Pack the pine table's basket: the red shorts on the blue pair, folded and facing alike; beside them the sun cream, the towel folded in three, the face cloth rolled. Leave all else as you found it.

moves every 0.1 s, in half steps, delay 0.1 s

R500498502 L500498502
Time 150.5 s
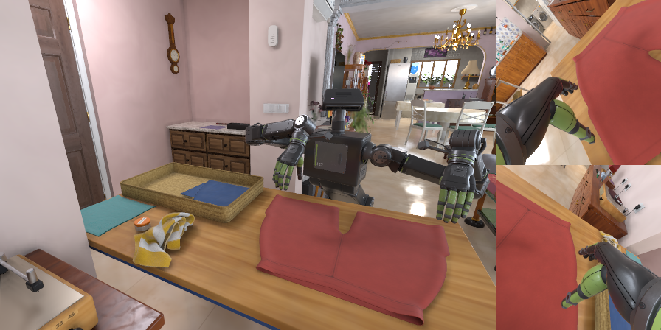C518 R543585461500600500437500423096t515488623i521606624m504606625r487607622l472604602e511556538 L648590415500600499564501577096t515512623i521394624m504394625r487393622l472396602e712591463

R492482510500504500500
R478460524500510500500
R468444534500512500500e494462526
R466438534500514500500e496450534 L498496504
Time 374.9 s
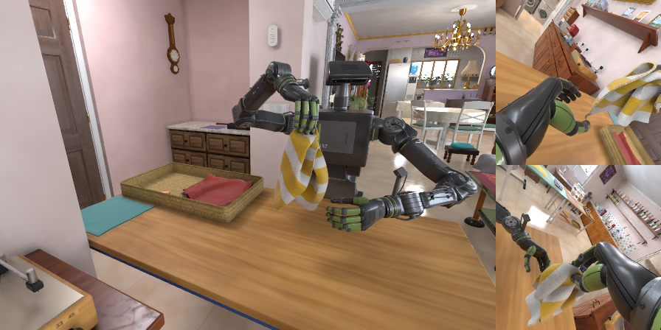C518 R545531425502596471550474418002t515536624i528552626m504554625r487547621l473549609e499530514 L564584411412509546546500589055t515488624i521418625m504418626r487418622l473416609e684588447

hold
hold
hold
hold
L488498510e494492492
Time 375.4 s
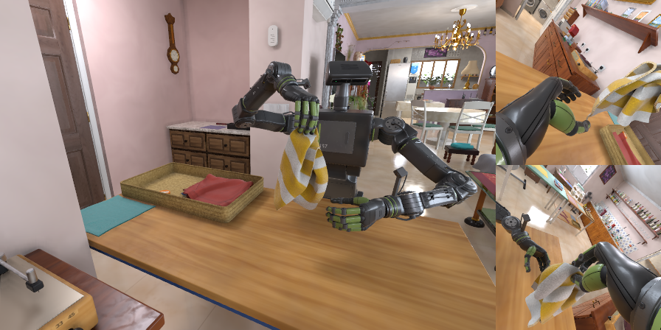C518 R545531425502596471550474418002t515536624i528552626m504554625r487547621l473549609e499530514 L564584411412509546546500589055t515488624i521418625m504418626r487418622l473416609e684588447

L476498516
L472498518
L472498518
L472498516
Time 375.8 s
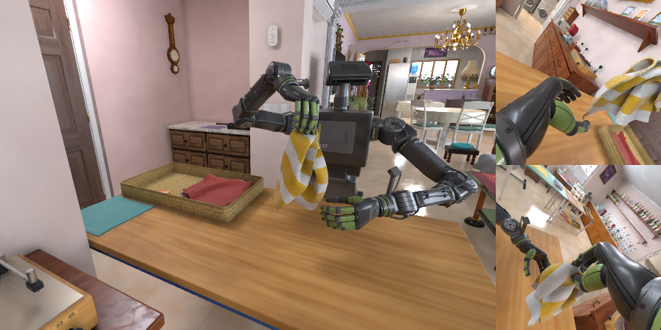C518 R545531425502596471550474418002t515536624i528552626m504554625r487547621l473549609e499530514 L560584414412509546546500589055t515488624i521418625m504418626r487418622l473416609e682586445

L472498516
L472498518
L472498518
L472498518
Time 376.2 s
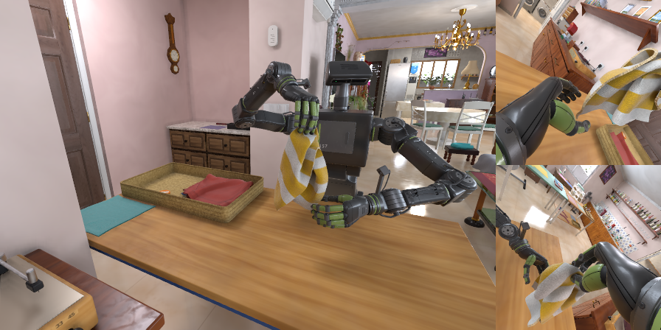C518 R545531425502596471550474418002t515536624i528552626m504554625r487547621l473549609e499530514 L553584417412509546546500589055t515488624i521418625m504418626r487418622l473416609e678583442

L474498516
hold
L496498504
hold
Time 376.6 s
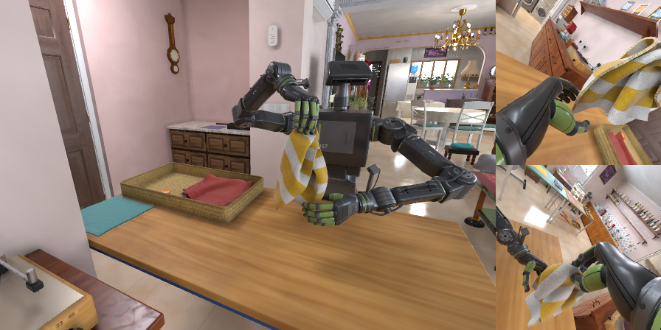C518 R545531425502596471550474418002t515536624i528552626m504554625r487547621l473549609e499530514 L548585420412509546546500589055t515488624i521418625m504418626r487418622l473416609e675579439

hold
Lt500494500i500505500m500506499r500505500l500504500
hold
Li500505500m500505500r500505500l500504500
Lt500496500i500505500m500504500r500506500l500504500
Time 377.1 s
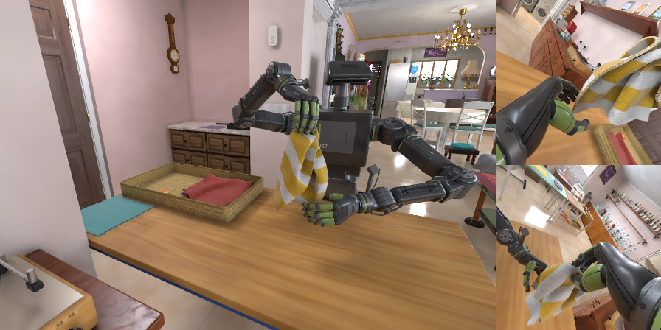C518 R545531425502596471550474418002t515536624i528552626m504554625r487547621l473549609e499530514 L548585420412509546546500589047t515484624i521422625m504422625r487421622l473419609e675579439

Lt500496500i500505500m500504500r500506500l500504500
Li500505500m500505500r500506500l500504500
Lt500496500i500504500m500505500r500506500l500504500
Lt500496500i500504500m500504500r500506500l500504500
